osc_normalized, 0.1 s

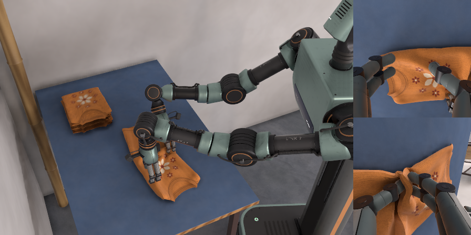R 582 -96 33, -26 62 -74, -29 69 67, 2, tips 0 -18 144, 12 1 147, -12 1 146. L 659 69 91, -1 0 -100, 38 -93 0, 51, tips 0 35 146, 12 -33 147, -12 -34 147. Base. Camera 600 971 1201, -3 -73 -68, -100 4 0

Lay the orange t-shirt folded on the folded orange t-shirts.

[-0.017, 0.037, -0.001, 0.005, -0.001, 0.000, 1.00, 0.000, 0.000, 0.000, 0.000, 0.000, 0.000, 0.000, 0.000, 0.000, 0.000, 0.000, 0.000, 0.000, 0.000, 0.000, 0.18, 0.000, 0.000, 0.000, 0.000, 0.000, 0.000, 0.000, 0.000, 0.000, 0.016, -0.038, 0.000]
